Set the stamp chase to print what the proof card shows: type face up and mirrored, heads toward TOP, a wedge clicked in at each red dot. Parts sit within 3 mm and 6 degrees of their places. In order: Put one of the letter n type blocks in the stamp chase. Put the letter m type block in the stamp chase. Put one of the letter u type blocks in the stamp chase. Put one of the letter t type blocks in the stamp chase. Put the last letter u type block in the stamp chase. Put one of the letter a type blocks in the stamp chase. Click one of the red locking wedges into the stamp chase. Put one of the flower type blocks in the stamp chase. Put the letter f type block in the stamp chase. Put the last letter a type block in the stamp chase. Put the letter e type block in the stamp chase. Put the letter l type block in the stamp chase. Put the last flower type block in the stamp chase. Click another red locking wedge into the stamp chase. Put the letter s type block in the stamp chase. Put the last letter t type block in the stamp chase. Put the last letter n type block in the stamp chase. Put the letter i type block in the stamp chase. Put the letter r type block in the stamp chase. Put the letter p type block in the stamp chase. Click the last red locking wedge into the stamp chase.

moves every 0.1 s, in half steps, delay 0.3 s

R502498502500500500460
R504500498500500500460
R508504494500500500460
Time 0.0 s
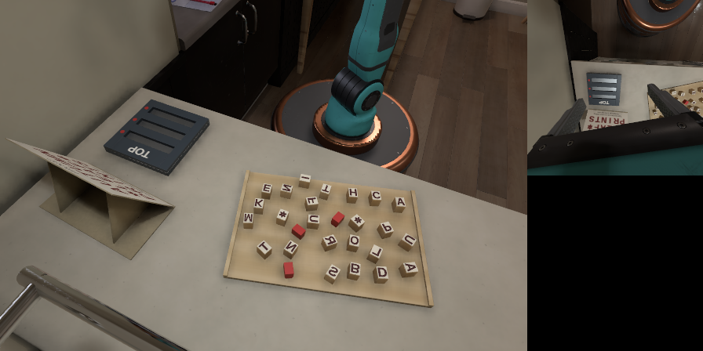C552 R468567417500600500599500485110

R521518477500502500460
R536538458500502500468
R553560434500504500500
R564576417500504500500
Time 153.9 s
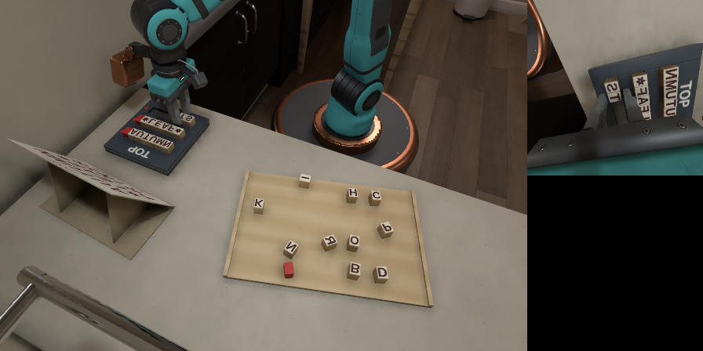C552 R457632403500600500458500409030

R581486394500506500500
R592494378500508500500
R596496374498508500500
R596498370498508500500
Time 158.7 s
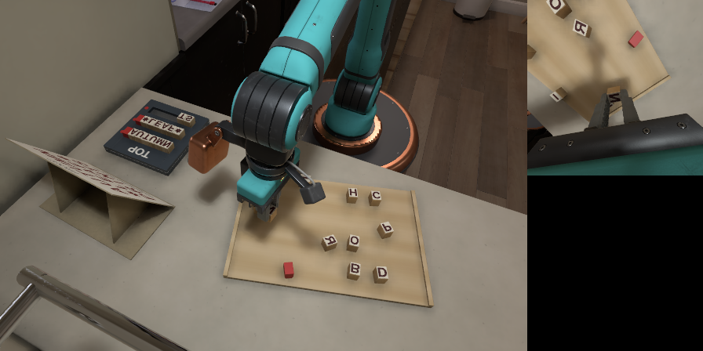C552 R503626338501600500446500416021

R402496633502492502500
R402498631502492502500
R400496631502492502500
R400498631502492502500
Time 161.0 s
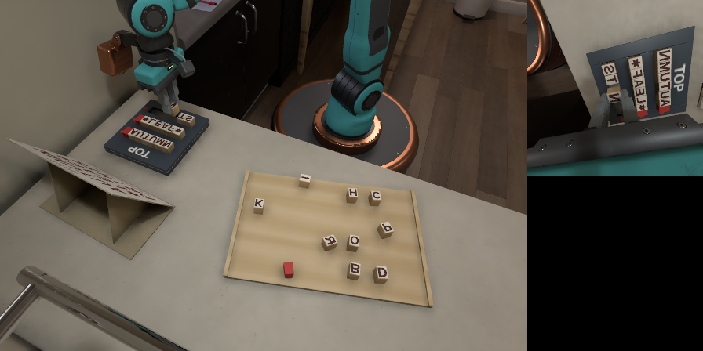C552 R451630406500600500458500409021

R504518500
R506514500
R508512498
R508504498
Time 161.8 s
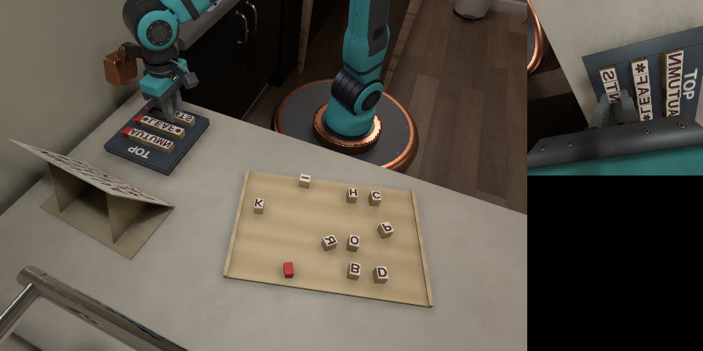C552 R452636405500600500458500409021

R502498502500500500514
R502498502500500500509
hold
hold
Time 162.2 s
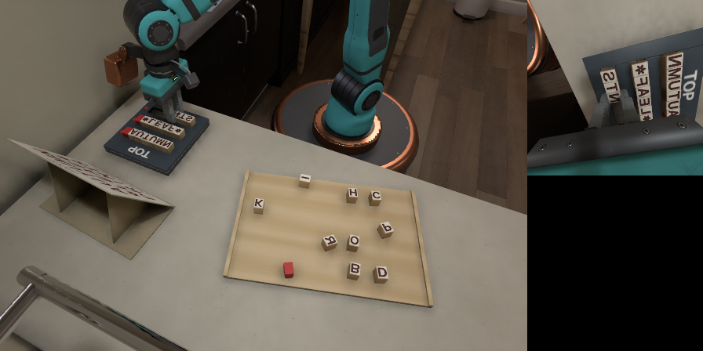C552 R452636405500600500458500409031

hold
R502488500
R502478500
R504464498
R512456497500504500500
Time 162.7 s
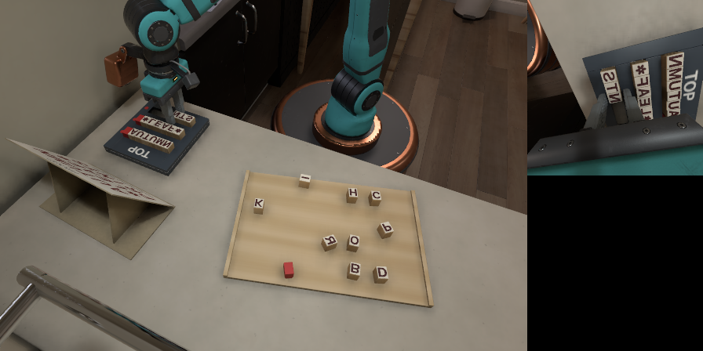C552 R452636405500600500458500409030

R533456484500516500500
R560462467500530500500
R591474446500546500500
R615486431500558500500
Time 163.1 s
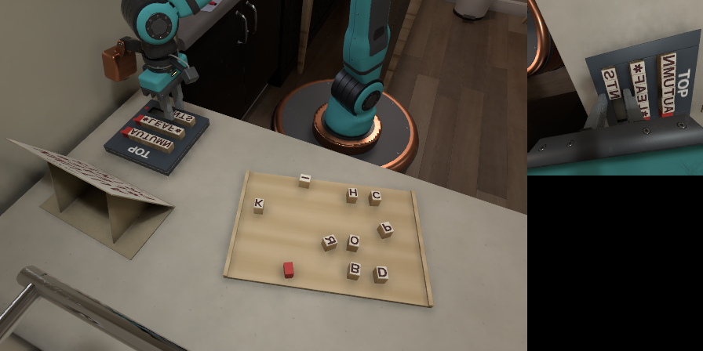C552 R454630404500600500455500410030

R630494422500566500500
R636496418498570500500
R638498418498572500500
R638496418498572500500
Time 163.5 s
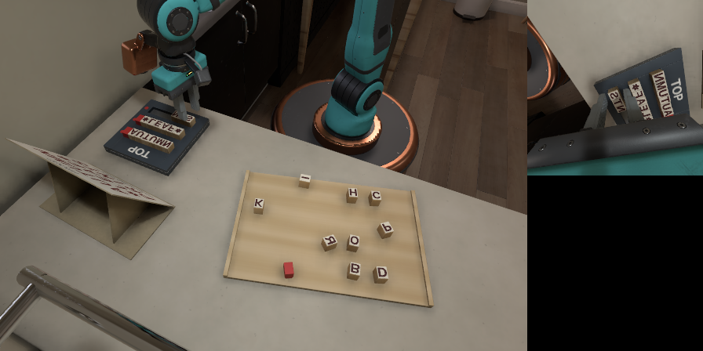C552 R468627395500600501434500425030

R638498418498572498500
R638498418498572498500
R638498418498572498500
R638500418500570498500
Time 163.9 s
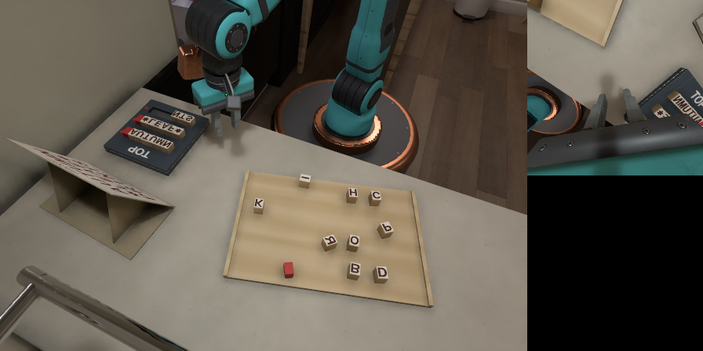C552 R491627381499600500409499458030

R628506424500564498500
R611512433500556498500
R580514454498540498500
R549512472498526498500
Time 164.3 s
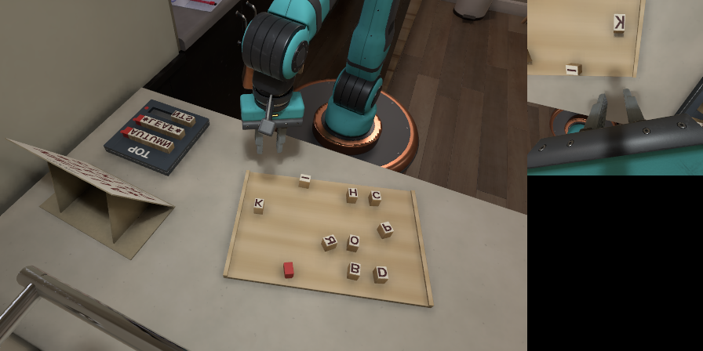C552 R514627367499600500400499499030

R525508489
hold
hold
hold
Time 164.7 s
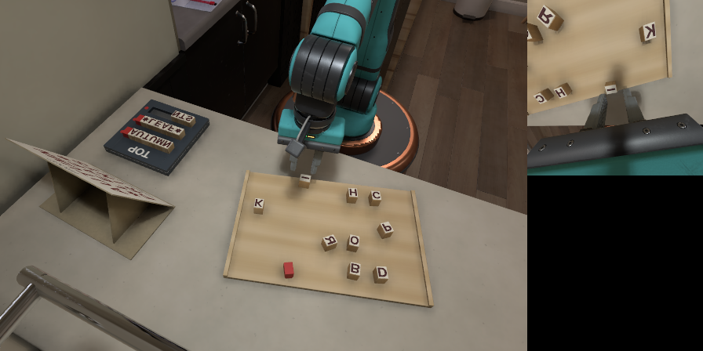C552 R527629359499600500403499523030

hold
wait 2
R500508500
R500518502
R500528502
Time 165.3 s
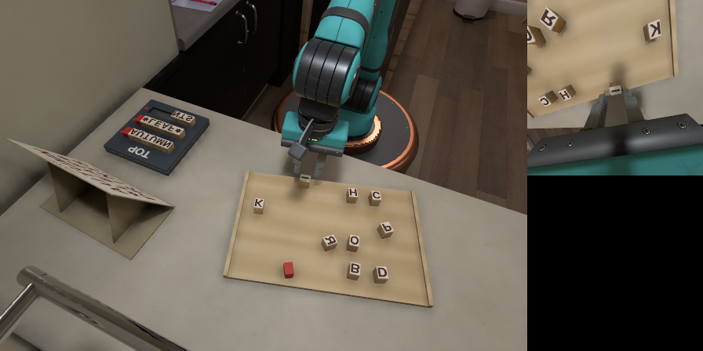C552 R527630359500600500403500523030

R500532502
R500528502
R500522502
R500512502
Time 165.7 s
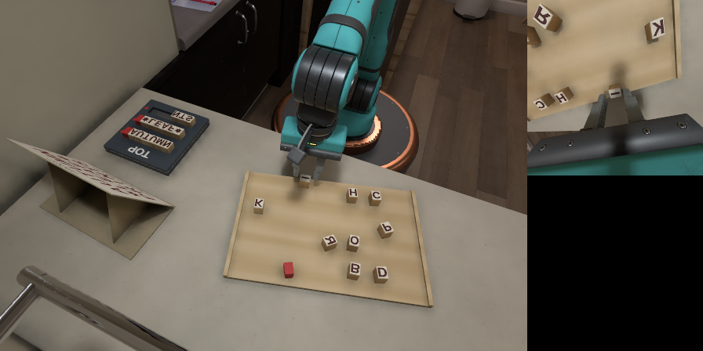C552 R527634359500600500403500523030

R502506500500500500470
hold
hold
hold
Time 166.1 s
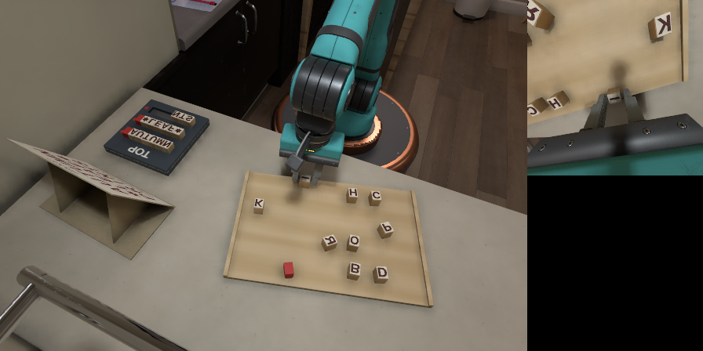C552 R527637359500600500403500523030

R500496502
R500490502
R500482502
R502470502
R500460502
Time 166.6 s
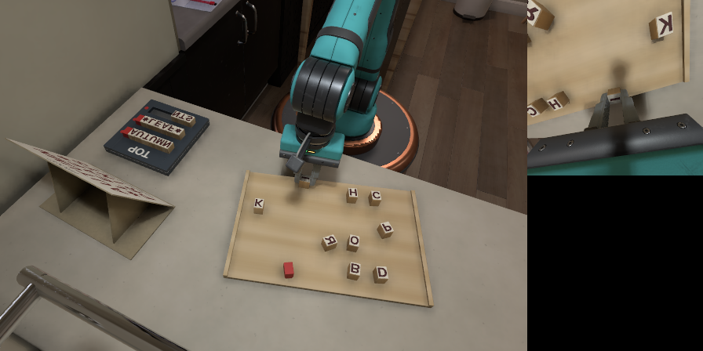C552 R527637359500600500403500523021

R496454506500498500500
R483452513500492500500
R457460528500478500500
R428470547500462500500
